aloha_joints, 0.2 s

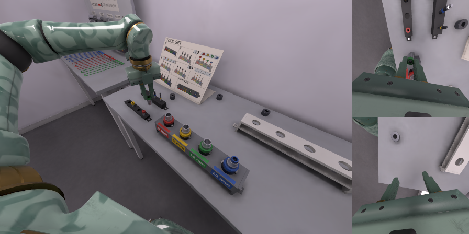R joints 114 94 -79 132 -128 140 -109, 312 -400 1053, 0 -1 -100, 99 11 0, 62. L joints 126 55 -109 104 -110 108 -115, 489 291 1029, 1 1 -100, 79 -61 0, 17. Torso joints 276. Base. Head 23 46. Camera 165 32 1313, 64 27 -72, 39 -92 0
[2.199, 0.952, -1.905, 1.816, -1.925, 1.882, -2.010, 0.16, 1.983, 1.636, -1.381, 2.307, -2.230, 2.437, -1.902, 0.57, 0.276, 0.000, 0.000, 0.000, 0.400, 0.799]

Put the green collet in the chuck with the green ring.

[2.200, 0.871, -1.845, 1.882, -1.888, 1.900, -1.894, 0.00, 1.984, 1.637, -1.380, 2.307, -2.229, 2.437, -1.902, 0.57, 0.276, 0.000, 0.000, 0.000, 0.399, 0.799]
